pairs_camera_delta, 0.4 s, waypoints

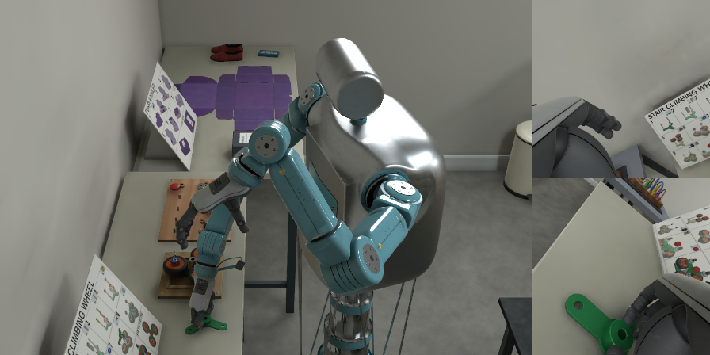R -172 401 1937, 0 82 58, -35 54 -77, 15, tips 17 26 106, 17 67 107, 7 44 71. L -99 105 1317, 0 82 58, 96 -16 24, 96, tips 15 12 123, 21 -106 124, 4 -106 125. Base. Camera 1437, 0 -82 -58

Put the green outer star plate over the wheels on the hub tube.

R: position x=-2 y=-47 z=-23 rotation rx=-0.3 ry=+5.6 rz=+4.0 grip=-14 thumb thumb_x=+1 thumb_y=+7 thumb_z=-2 index index_x=+1 index_y=-8 index_z=-2 middle middle_x=+0 middle_y=+0 middle_z=-4 | L: position x=+0 y=+0 z=+0 | base forward=+0 left=+0 turn_left=+0.0
